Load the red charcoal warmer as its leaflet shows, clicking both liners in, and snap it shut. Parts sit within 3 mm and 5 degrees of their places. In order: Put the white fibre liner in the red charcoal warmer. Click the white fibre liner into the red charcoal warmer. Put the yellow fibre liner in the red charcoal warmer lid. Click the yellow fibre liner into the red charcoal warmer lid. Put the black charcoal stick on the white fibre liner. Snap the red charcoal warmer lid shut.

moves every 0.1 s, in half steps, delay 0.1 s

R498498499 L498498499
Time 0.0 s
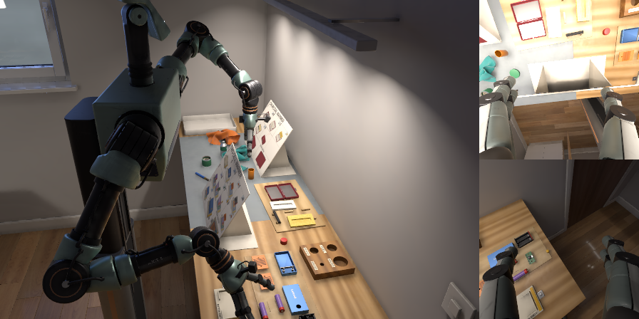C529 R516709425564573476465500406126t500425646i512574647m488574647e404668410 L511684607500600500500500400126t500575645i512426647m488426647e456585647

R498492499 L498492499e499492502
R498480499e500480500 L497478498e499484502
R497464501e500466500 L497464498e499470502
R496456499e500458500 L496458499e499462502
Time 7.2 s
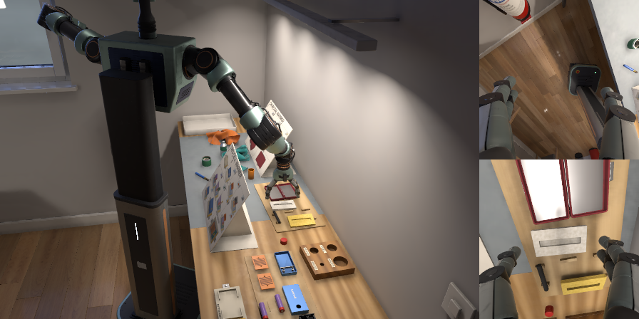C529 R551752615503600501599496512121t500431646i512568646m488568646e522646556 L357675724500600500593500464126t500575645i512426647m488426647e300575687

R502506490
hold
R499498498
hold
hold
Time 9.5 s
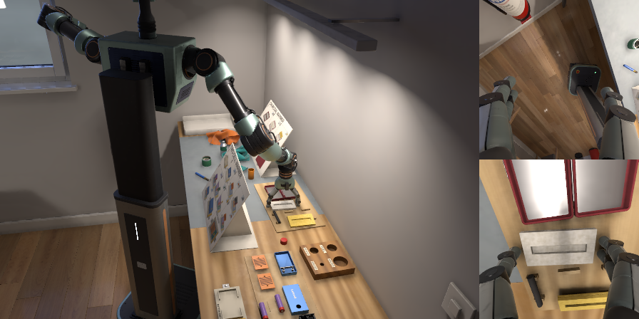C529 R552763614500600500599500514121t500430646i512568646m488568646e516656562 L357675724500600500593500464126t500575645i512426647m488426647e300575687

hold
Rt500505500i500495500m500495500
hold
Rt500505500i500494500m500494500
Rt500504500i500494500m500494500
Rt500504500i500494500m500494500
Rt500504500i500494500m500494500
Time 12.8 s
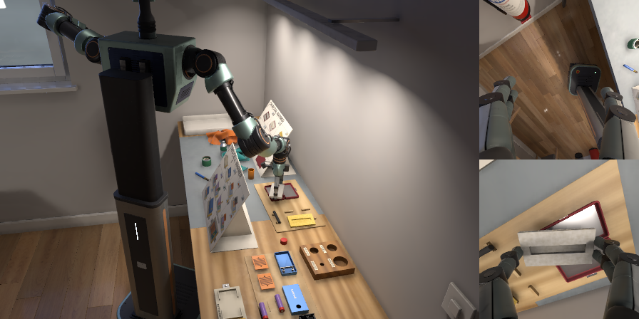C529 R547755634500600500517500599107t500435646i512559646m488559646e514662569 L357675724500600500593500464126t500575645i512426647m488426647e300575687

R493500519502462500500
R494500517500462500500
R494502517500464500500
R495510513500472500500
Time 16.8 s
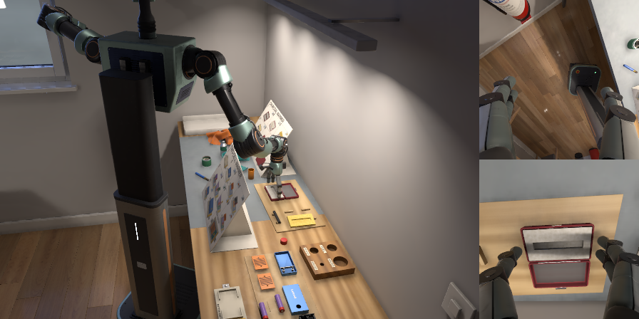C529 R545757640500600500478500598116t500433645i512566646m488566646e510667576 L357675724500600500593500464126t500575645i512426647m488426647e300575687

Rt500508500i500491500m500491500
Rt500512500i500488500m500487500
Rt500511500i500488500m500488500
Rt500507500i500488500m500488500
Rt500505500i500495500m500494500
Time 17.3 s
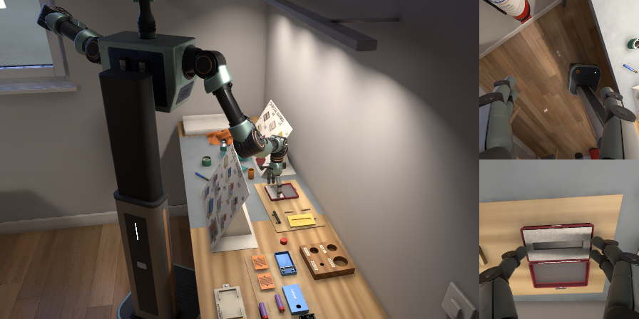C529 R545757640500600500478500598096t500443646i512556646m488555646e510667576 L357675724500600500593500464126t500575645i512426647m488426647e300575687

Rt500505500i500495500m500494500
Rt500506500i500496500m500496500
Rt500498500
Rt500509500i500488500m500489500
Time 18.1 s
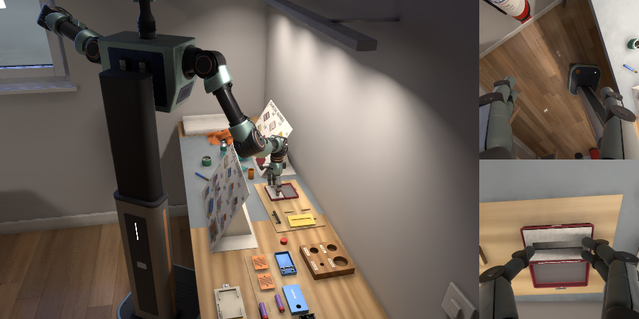C529 R545757640500600500478500598074t500453646i512543647m488543646e510667576 L357675724500600500593500464126t500575645i512426647m488426647e300575687

R502512492t500501500
R504518491
R501520494
R501526494
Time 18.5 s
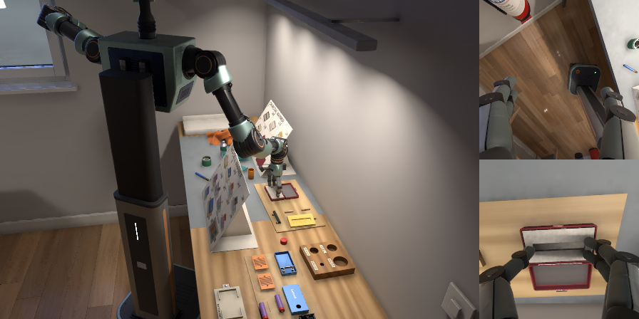C529 R545759640500600500478500597076t500453645i512546646m488546646e510667577 L357675724500600500593500464126t500575645i512426647m488426647e300575687

R501532494500500500500m500501501
R502536492
R504536493498500501500i500502501
R504530491t500503501i500503502m500503502
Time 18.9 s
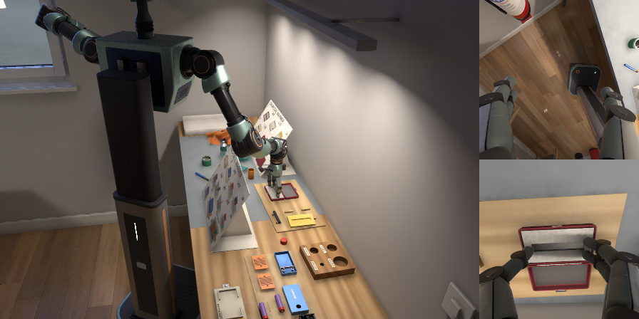C529 R545759640501600501478499597076t500451645i512544646m488544646e510668578 L356675724500600500593500464126t500575645i512426647m488426647e300575687

R504516491m500504502
R504502491
R501488494t500502501i500503501m500503501
R500474498
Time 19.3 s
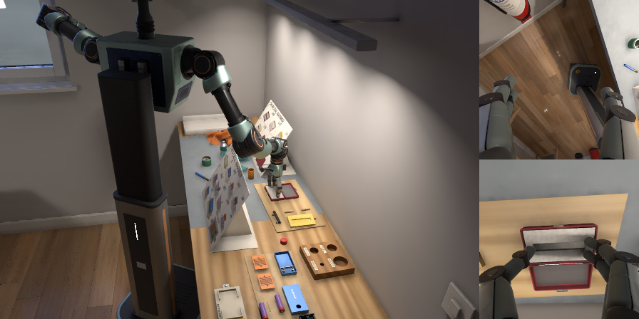C529 R545759639500600501478499597076t500454646i512547647m488547647e510667576 L357675724500600500593500464126t500575645i512426647m488426647e300575687

R499466498t500499500i500499500m500499500
R497472495i500498499m500498499
R497486497
hold
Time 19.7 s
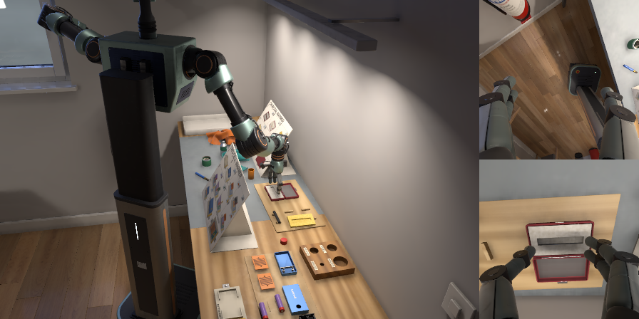C529 R545754639500600500478500597076t500454646i512547647m488547647e512665573 L357675724500600500593500464126t500575645i512426647m488426647e300576687

hold
R502500499
hold
hold
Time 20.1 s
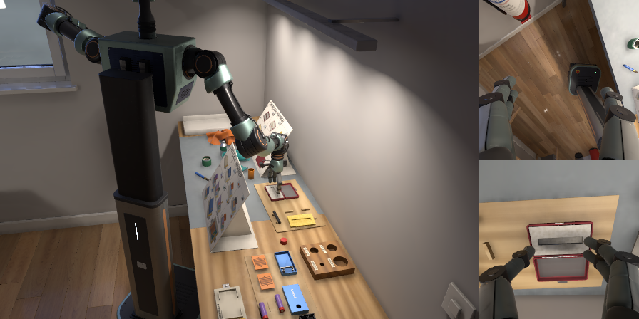C529 R545754639500600500478500597076t500453646i512546646m488546647e512665573 L357675724500600500593500464126t500575645i512426647m488426647e300575687

hold
R503496488501508496500t500491500i500509500m500509500
R507496479502516492500t500484500i500517500m500517500
R512496466503524488500t500480500i500519500m500519500
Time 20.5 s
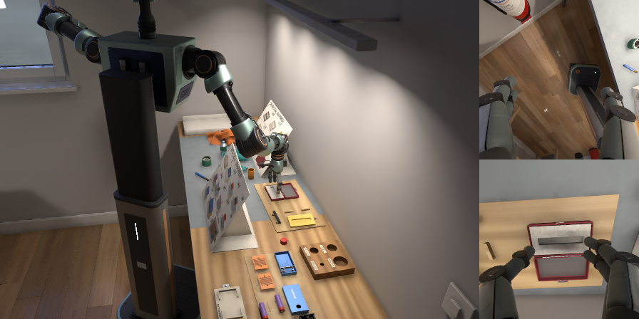C529 R545753639501600500480500598078t500452646i512547647m488547647e513664572 L357675724500600500593500464126t500575645i512426647m488426647e300575687

R514496458503530486500i500516500m500515500
R515494454505534487500t500491500
R517494455507536487500t500496500i500504500m500504500
R518494453509536490500
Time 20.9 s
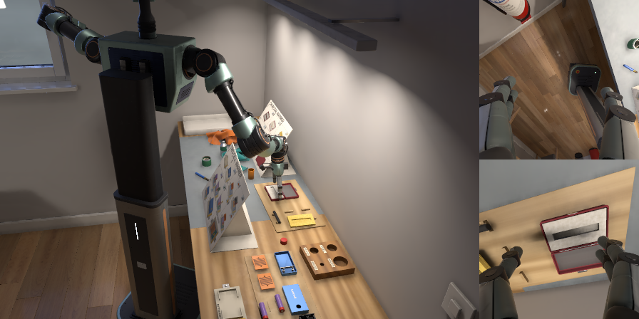C529 R549753631510599501501498600118t500432646i512568647m488567647e514659564 L357675724500600500593500464126t500575645i512426647m488426647e300575687

R518496453508536492500
R518496453510536494500
R518498451510536494500
R519498449511536497500
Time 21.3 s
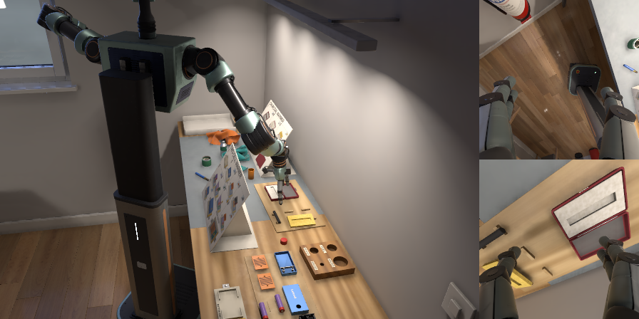C529 R553752621517598504527491596121t500430646i512569647m488569647e518651556 L357675724500600500593500464126t500575645i512426647m488426647e300575687

R519498449511536498500
R521498449512536501500
R520498451512538503500
R521498449513538505500
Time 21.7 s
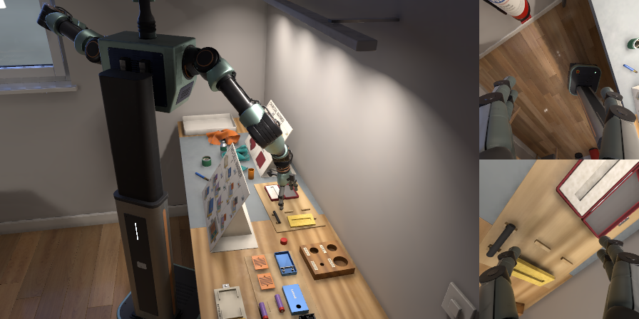C529 R558751609520598507555482582121t500430646i512569647m488569647e524639551 L357675724500600500593500464126t500575645i512426647m488426647e300575687

R518500451513536507500
R521500449512536509500
R520502451511534513500
R518502453511534515500
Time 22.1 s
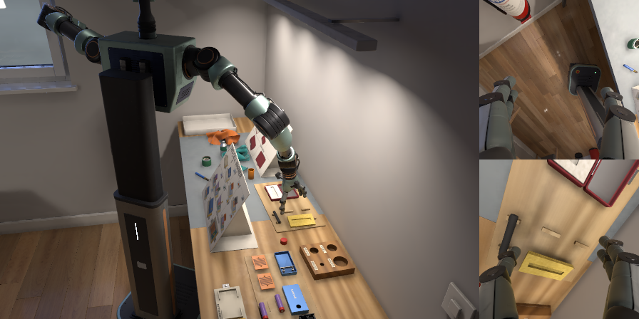C529 R561752600517598511573480565121t500430646i512569647m488569647e528632550 L357675724500600500593500464126t500575645i512426647m488426647e300575687

R518502453511534515500
R520502453510534517500
R520504453508532518500
R519504455507532520500
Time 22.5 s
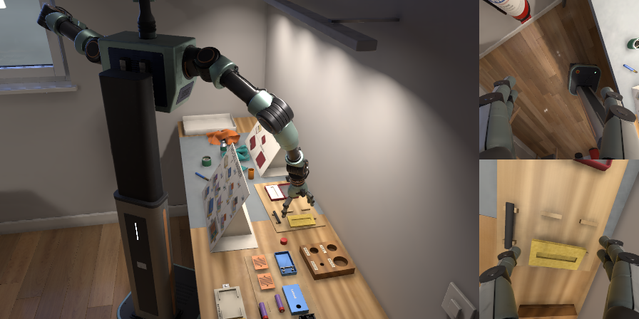C529 R565752590509598515589485543121t500430646i512569647m488569647e530628550 L357675724500600500593500464126t500575645i512426647m488426647e300575687

R516502461507530522500
R514502466506524518500
R509502480505516512500
R503500488502510507500
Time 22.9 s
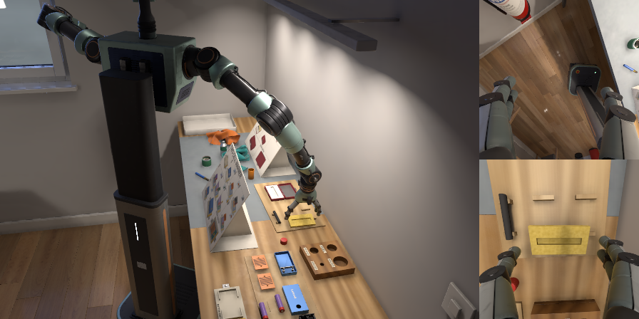C529 R569753582498598519597497523121t500430646i512569647m488569647e530630551 L357675724500600500593500464126t500575645i512426647m488426647e300575687

hold
hold
hold
hold
hold
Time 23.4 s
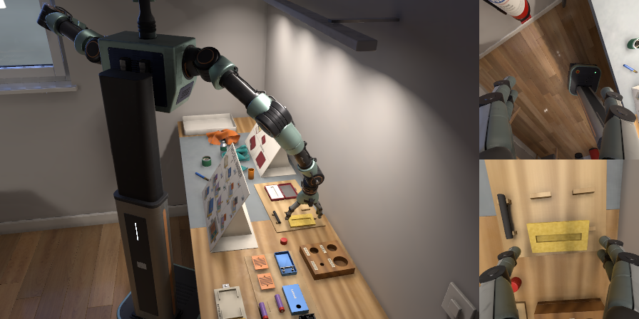C529 R570753581496598520598500519121t500430646i512569647m488569647e529632551 L357675724500600500593500464126t500575645i512426647m488426647e300575687

hold
R497508503
R496518509
R495526511
R496528509
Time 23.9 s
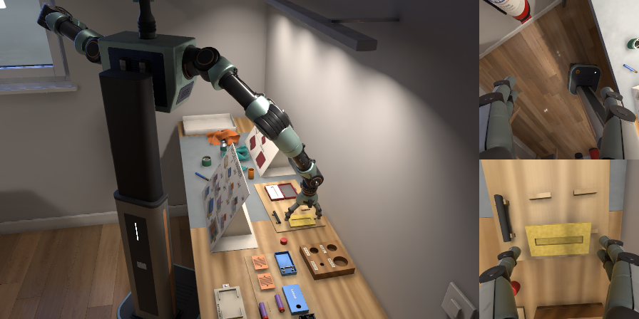C529 R569756582496598520598500519121t500430646i512569647m488569647e528635552 L357675724500600500593500464126t500575645i512426647m488426647e300575687

R498526508
R499518504
R498510501
R498502500
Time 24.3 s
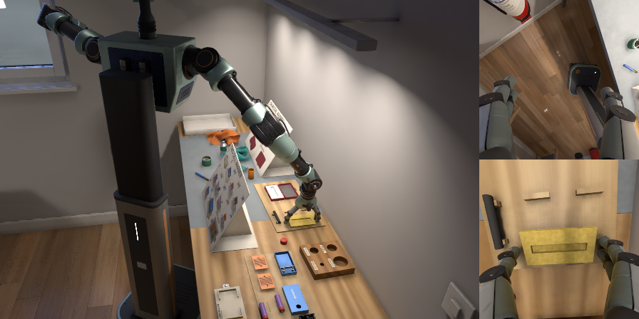C529 R569761584496598520598500518121t500430646i512569647m488569647e524642554 L357675724500600500593500464126t500575645i512426647m488426647e300575687

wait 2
Rt500504500i500496500m500496500
Ri500495500
Rt500504500m500496500
Rt500503500i500495500m500496500
Rt500502499i500495500m500496500
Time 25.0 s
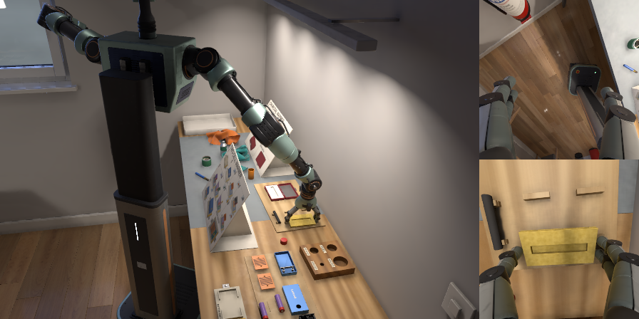C529 R569761584496598520598500519113t500434646i512565647m488564647e524642554 L357675724500600500593500464126t500575645i512426647m488426647e300575687

Rt500502499i500495500m500496500
Rt500498500i500495500m500501500
Rt500500501i500499500m500501500
Rt500505502i500497501m500497501
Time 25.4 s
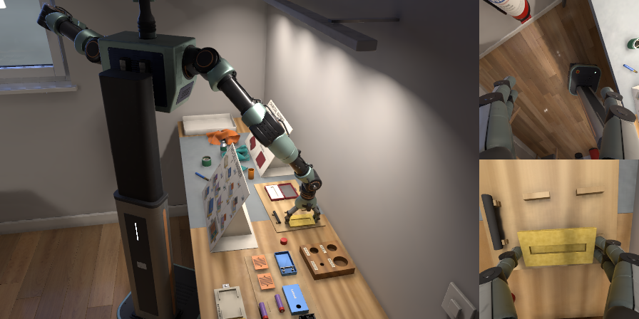C529 R569761584497598520598500518111t500434645i512561646m488562647e524642554 L357675724500600500593500464126t500575645i512426647m488426647e300575687

Rt500512502i500494501m500492501
R498496500t500514502i500491502m500490502
R500484500500498500500t500512501i500490502m500491501
R501470506498494500500i500489502m500490501
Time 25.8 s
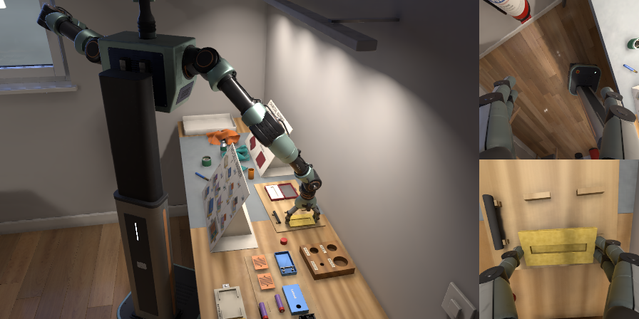C529 R569760584496598520598500519107t500437646i512561647m488561647e525641554 L357675724500600500593500464126t500575645i512426647m488426647e300575687

R497472522499484498500
R494480540498470493500
R493490548498464493500t500512502m500491501
R494494550498462493500
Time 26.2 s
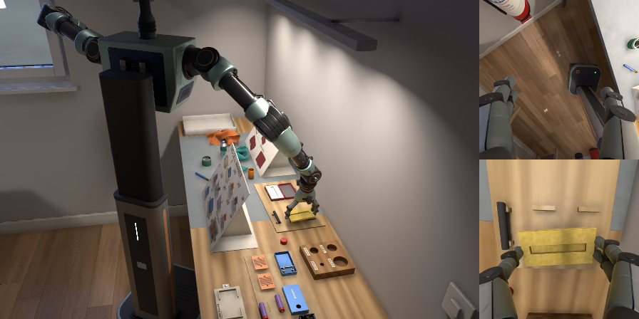C529 R568756591496598517593497537107t500436646i512560647m488560647e528637554 L357675724500600500593500464126t500575645i512426647m488426647e300575687

R495496548498462493500
R495494548498462493500
R494494550498462493500
R492496550498462493500
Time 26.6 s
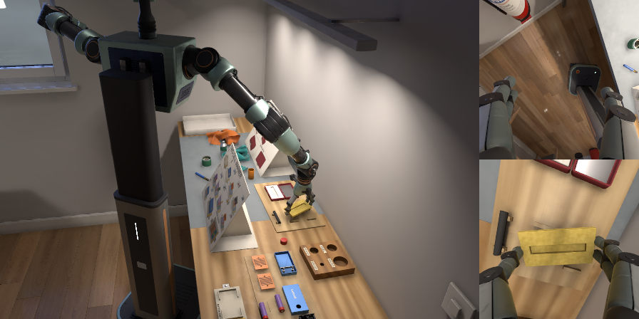C529 R568755600497599515581494559107t500436646i512560647m488560647e528639556 L357675724500600500593500464126t500575645i512426647m488426647e300575687

R493496548498464493500
R495496548497464495500
R495496548495462495500
R492498550495462495500
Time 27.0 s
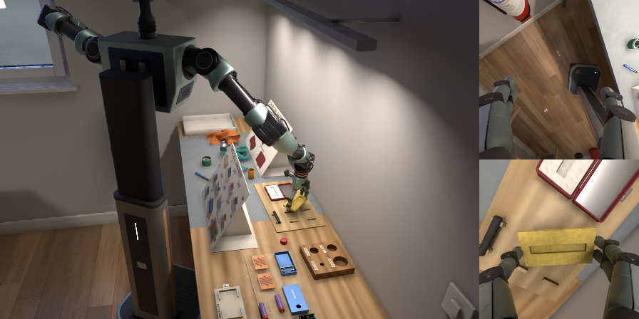C529 R566755611497599511561493579107t500436646i512560647m488560647e527644559 L357675724500600500593500464126t500575645i512426647m488426647e300575687

R494498550497462495500
R495498548497462495500
R493498548497462495500
R493498548497462497500
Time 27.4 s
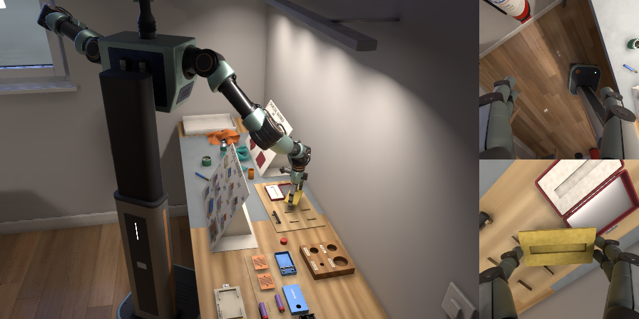C529 R565755622499600508536493593107t500436646i512560647m488560647e525651565 L357675724500600500593500464126t500575645i512426647m488426647e300575687

R495498548497462497500
R495500548497462497500i500491501
R495500548497462497500
R495500548497464497500
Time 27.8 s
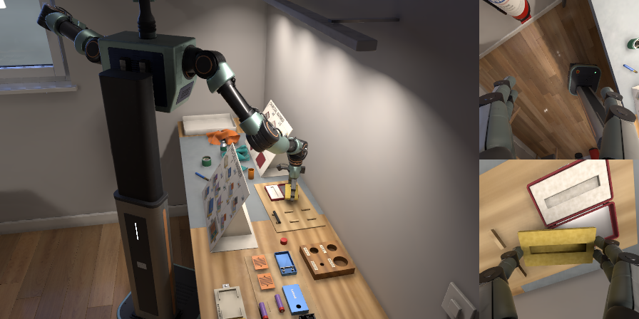C529 R564755634499600504504496600107t500436646i512560647m488560647e521659575 L357675724500600500593500464126t500575645i512426647m488426647e300575687

R494500550497462497500
R494502544497464497500
R494510532496474499500
R496518516498486500500
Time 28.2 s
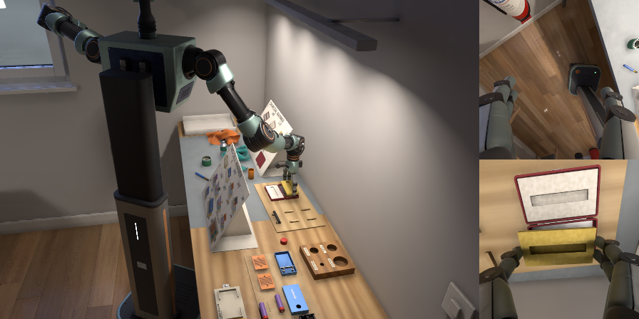C529 R563756642500600502481498598107t500436646i512560647m488560647e519663583 L357675724500600500593500464126t500575645i512426647m488426647e300575687

R499514506
hold
hold
hold
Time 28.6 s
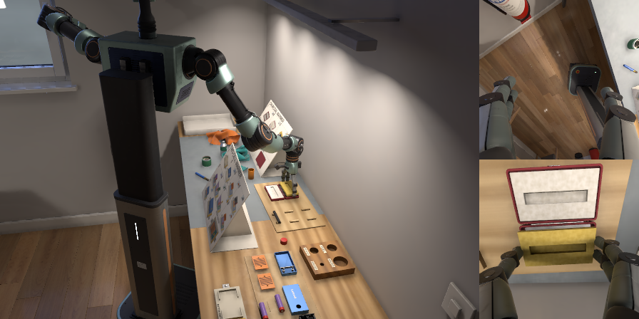C529 R563758644500600501478499597107t500436646i512560647m488560647e518665587 L357675724500600500593500464126t500575645i512426647m488426647e300576687

hold
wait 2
R498500500500500502500
R496502499499500504500
R496502499
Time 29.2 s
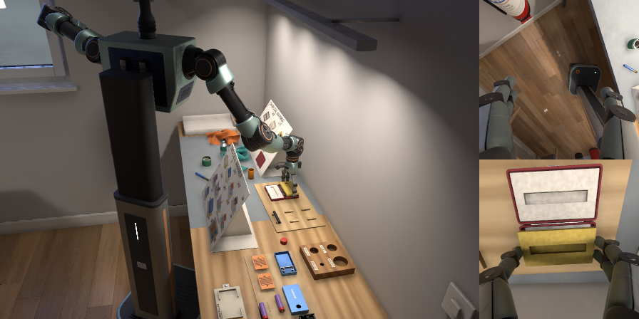C529 R563758644499600501478499597107t500436646i512560647m488560647e518665588 L357675724500600500593500464126t500575645i512426647m488426647e300576687

R499502498
R499502498
hold
R498500500
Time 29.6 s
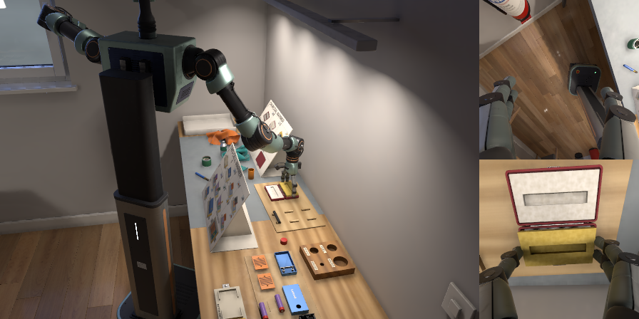C529 R562759644498600501478499597107t500436646i512560647m488560647e518666589 L357675724500600500593500464126t500575645i512426647m488426647e300576687

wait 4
Rt500506501i500496501m500496501
Rt500501500i500500501m500500501
Rt500498500i500502500m500502500
Rt500497500i500502500m500502500
Rt500496500i500503500m500503500
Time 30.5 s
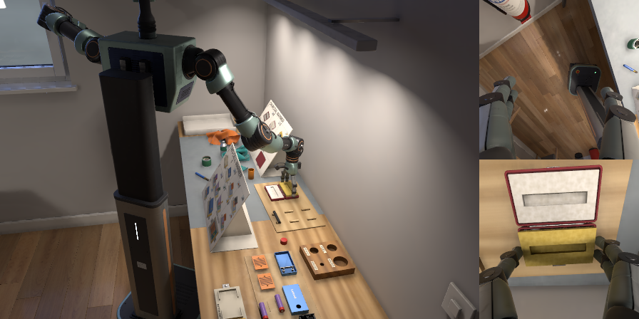C529 R562759644498600501478499597111t500434645i512562647m488562647e518666589 L357675724500600500593500464126t500575645i512426647m488426647e300576687

hold
Rt500499500
Rt500501500i500501500m500501500
R500494498
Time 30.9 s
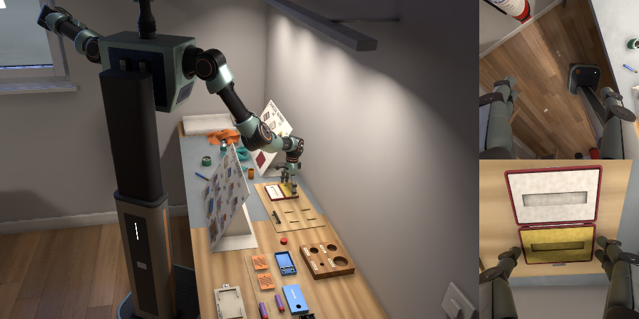C529 R562759644498600501478499597117t500431645i512565647m488565647e518666589 L357675724500600500593500464126t500575645i512426647m488426647e300576687

R499486498499500496500
R499486498t500501500
R499492498
hold
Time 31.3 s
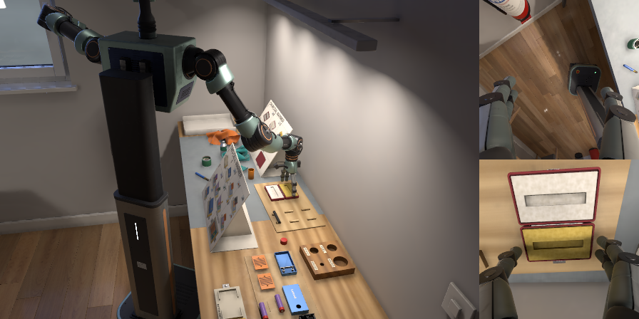C529 R562757644500600500478500597116t500433645i512565647m488565647e518666587 L357675724500600500593500464126t500575645i512426647m488426647e300576687

hold
Rt500504500i500497500m500497500
Rt500512500i500489500m500489500
hold
Rt500509500i500490500m500490500
Rt500505500i500489500m500490500
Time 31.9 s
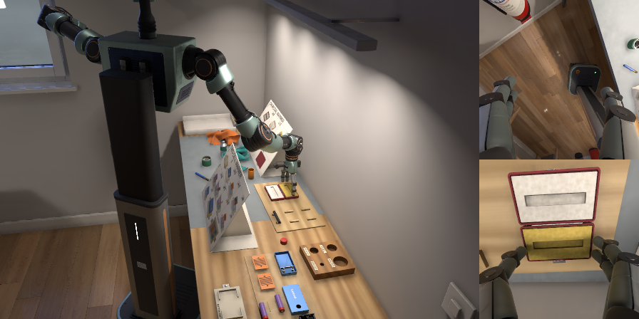C529 R562757644500600500478500597098t500442646i512557647m488557647e518666587 L357675724500600500593500464126t500575645i512426647m488426647e300576687

Rt500504500m500491500
Rt500505500i500496500m500497500
Ri500501500m500501500
Rt500504501i500494500m500495500
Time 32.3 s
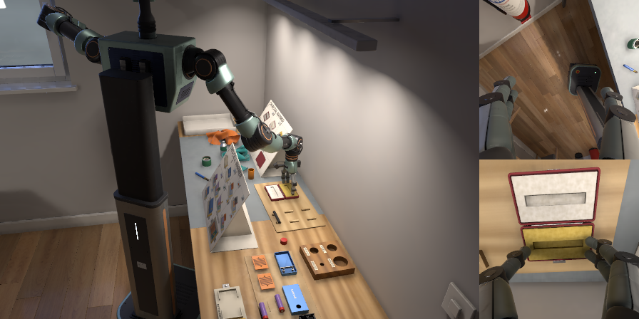C529 R562757644500600500478500597083t500448646i512548647m488548647e518666587 L357675724500600500593500464126t500575645i512426647m488426647e300576687

Rt500499500i500498500m500498500
Rt500501500i500499500m500500499
Rt500514499i500491499m500491499
Rt500503500i500501500m500500499
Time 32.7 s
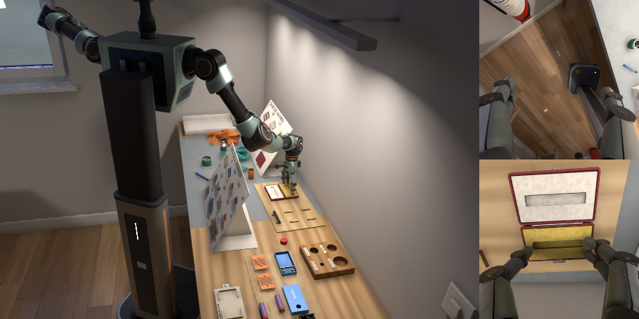C529 R562757644500600500478500597079t500450646i512545647m488546647e518666587 L357675724500600500593500464126t500575645i512426647m488426647e300576687

R499506494t500507500i500495500m500494500
R500516490t500495500i500505500m500504500
R500520492
R499522496
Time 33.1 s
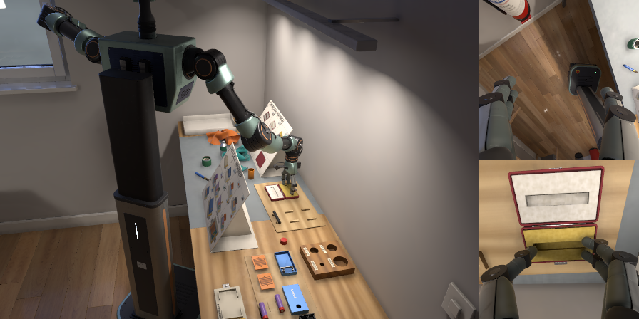C529 R562759643500600500478500597069t500457646i512542646m488543646e517666588 L357675724500600500593500464126t500575645i512426647m488426647e300575687

R499530496t500495500i500505500
R499534496t500495500m500504501
R501534494t500495500i500507501m500505501
Rt500495500i500508501m500506501
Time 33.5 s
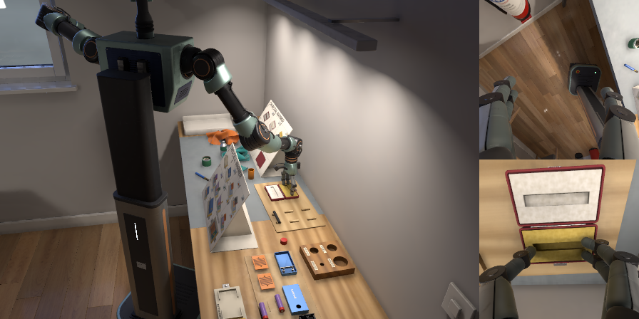C529 R562759644501600501478499597070t500455645i512541645m488542646e517666589 L356675724500600500593500464126t500575645i512426647m488426647e300575687

R502522492i500510501m500507501
R500508492t500494501m500508501
R499492494i500511501m500508501
R499478498i500509501
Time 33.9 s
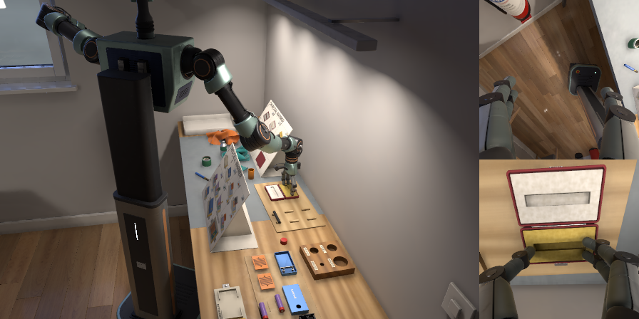C529 R562759643500600501478499597078t500452645i512546646m488546646e518666587 L357675724500600500593500464126t500575645i512426647m488426647e300575687

R499466498t500500501i500501500m500501500
R497466497t500503500i500495500m500497500
R497478497m500496500
hold
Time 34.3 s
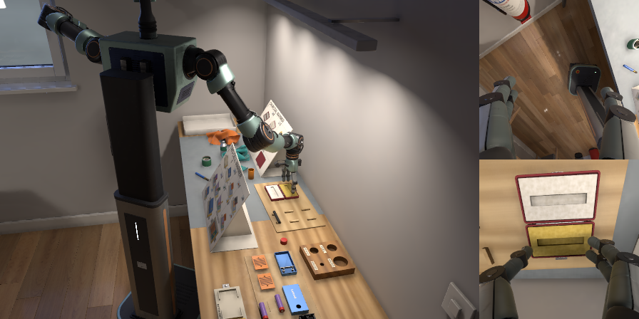C529 R562754643500600500478500597082t500450646i512550647m488549647e519664584 L357675724500600500593500464126t500575645i512426647m488426647e300576687

Ri500498500
hold
hold
hold
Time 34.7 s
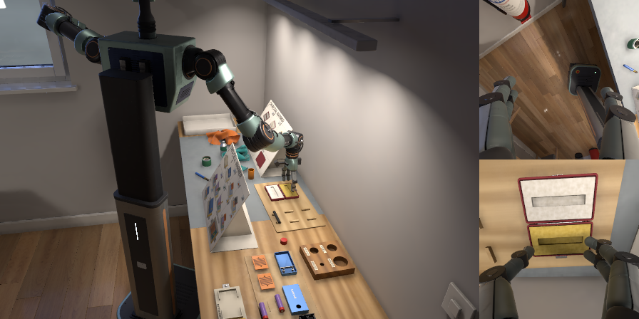C529 R562753643500600500478500597077t500452646i512547647m488547647e519664584 L357675724500600500593500464126t500575645i512426647m488426647e300575687

hold
hold
R497498489501500496500t500495500i500505500m500505500
R493496478502502490500t500494500i500506500m500506500
